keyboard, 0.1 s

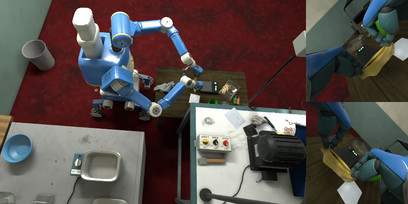R 404 1488 753, 13 99 6, 99 -14 10, 0, tips 15 37 125, 22 49 125, 4 46 125. L 414 1489 873, 12 99 -7, -96 13 25, 0, tips 15 -38 125, 22 -51 126, 4 -48 126. Base. Camera 1981, 2 92 39, 100 -2 0

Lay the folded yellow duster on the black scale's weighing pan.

R> d1 f1 L> d1 f1
